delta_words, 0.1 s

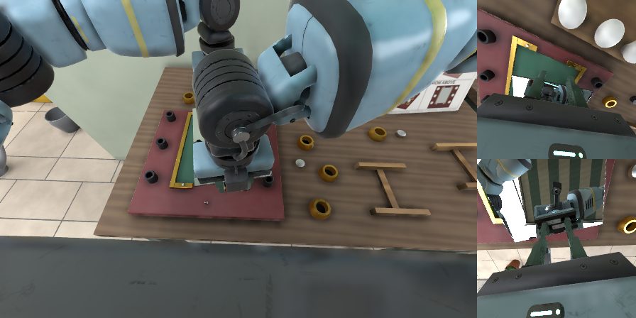R -8 329 144, 0 100 1, 99 0 15, 40. L -43 327 381, 0 100 -2, 99 1 15, 40. Base. Camera 1227, 0 85 52, 100 0 0

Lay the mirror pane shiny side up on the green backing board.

R left 29 down 3 away 18 tipaway 2 cw 6 close 1 L left 5 down 6 away 2 tipnear 1 cw 6 close 1 B500500500
